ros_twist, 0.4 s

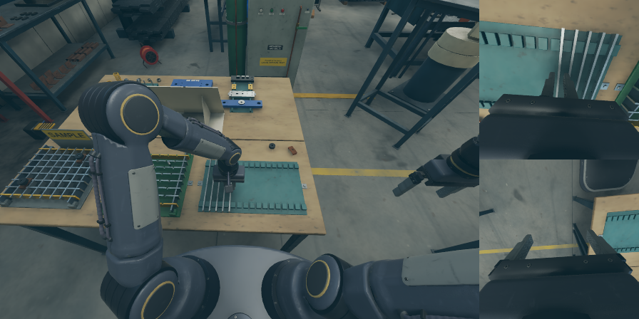R 294 -489 259, 0 0 -100, 0 100 0, 110. L 404 50 60, 0 0 -100, 0 100 0, 17. Base. Camera 46 1 722, 60 2 -80, 3 -100 0

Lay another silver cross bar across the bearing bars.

right_twist: {linear: {x: 0.000, y: 0.000, z: 0.000}, angular: {x: 0.00, y: 0.00, z: 0.00}}
right_gripper: {position: 0.110}
left_twist: {linear: {x: 0.090, y: 0.001, z: -0.070}, angular: {x: 0.00, y: 0.00, z: 0.00}}
left_gripper: {position: 0.017}
cmd_vel: {linear: {x: 0.000, y: 0.000}, angular: {z: 0.000}}
